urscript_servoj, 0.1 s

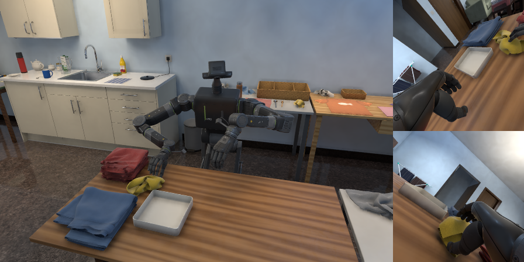R joints 66 53 -82 114 -25 -61 97, 608 -203 49, 74 1 -67, 67 1 74, 66, tips 15 6 124, 21 87 126, 4 87 125, -13 88 122, -27 90 109. L joints 104 39 -79 89 76 -65 25, 627 128 183, 8 -4 -100, -88 46 -9, 44, tips 15 -17 124, 21 -76 125, 4 -77 125, -12 -77 122, -27 -79 110. Torso joints 183. Base. Camera 1668 321 843, -87 -25 -42, -27 96 -2
servoj([1.1517, 0.9283, -1.4311, 1.9954, -0.4410, -1.0608, 1.7013]) # right
rq_move(80) # right
set_thumb([0.015, 0.006, 0.124]) # right
set_index([0.021, 0.087, 0.126]) # right
set_middle([0.004, 0.087, 0.125]) # right
set_ring([-0.013, 0.088, 0.122]) # right
set_little([-0.027, 0.090, 0.109]) # right
servoj([1.8066, 0.6767, -1.3774, 1.5547, 1.3251, -1.1352, 0.4404]) # left
rq_move(138) # left
set_thumb([0.015, -0.017, 0.124]) # left
set_index([0.021, -0.076, 0.125]) # left
set_middle([0.004, -0.077, 0.125]) # left
set_ring([-0.012, -0.077, 0.122]) # left
set_little([-0.027, -0.079, 0.110]) # left
set_torso([0.183])
set_base([0.000, 0.000, 0.0000])

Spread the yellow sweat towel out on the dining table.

servoj([1.1548, 0.9213, -1.4283, 1.9789, -0.4378, -1.0506, 1.7011]) # right
rq_move(83) # right
set_thumb([0.015, 0.007, 0.124]) # right
set_index([0.021, 0.086, 0.126]) # right
set_middle([0.004, 0.086, 0.125]) # right
set_ring([-0.013, 0.086, 0.122]) # right
set_little([-0.027, 0.088, 0.109]) # right
set_base([0.000, 0.000, -0.0001])
